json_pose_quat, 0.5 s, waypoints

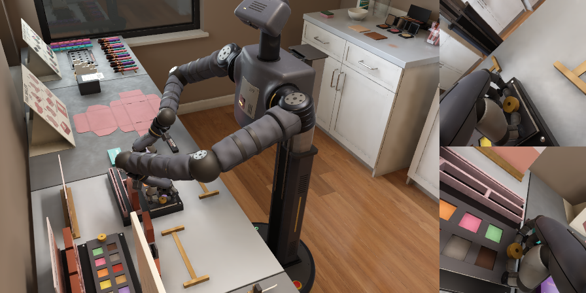R 469 -211 42, 0 0 -100, 99 -16 0, 16, tips 16 26 106, 17 69 108, 6 45 63, -10 42 56, -22 41 51. L 470 44 43, 0 0 -100, 99 -10 0, 16, tips 17 -26 107, 17 -68 108, 6 -45 62, -10 -43 56, -22 -42 51. Base. Camera 727 1104 1019, -34 -75 -56, -91 41 1
{"right": {"position": [0.469, -0.211, 0.042], "rotation": [0.000, -0.763, -0.647, -0.001], "gripper": 0.016, "thumb": [0.016, 0.026, 0.106], "index": [0.017, 0.069, 0.108], "middle": [0.006, 0.045, 0.063], "ring": [-0.010, 0.042, 0.056], "little": [-0.022, 0.041, 0.051]}, "left": {"position": [0.470, 0.044, 0.043], "rotation": [0.001, -0.743, -0.670, 0.001], "gripper": 0.016, "thumb": [0.017, -0.026, 0.107], "index": [0.017, -0.068, 0.108], "middle": [0.006, -0.045, 0.062], "ring": [-0.010, -0.043, 0.056], "little": [-0.022, -0.042, 0.051]}, "base": [0.000, 0.000, 0.000]}

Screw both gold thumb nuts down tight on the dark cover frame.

{"right": {"rotation": [0.000, -0.430, -0.903, 0.000], "gripper": 0.018, "thumb": [0.017, 0.024, 0.106], "index": [0.017, 0.070, 0.108], "middle": [0.006, 0.044, 0.073], "ring": [-0.010, 0.041, 0.064], "little": [-0.021, 0.039, 0.057]}, "left": {"position": [0.472, 0.045, 0.043], "rotation": [0.002, -0.399, -0.917, 0.003], "gripper": 0.017, "thumb": [0.017, -0.024, 0.106], "index": [0.017, -0.069, 0.107], "middle": [0.006, -0.043, 0.072], "ring": [-0.010, -0.040, 0.063], "little": [-0.021, -0.039, 0.057]}}
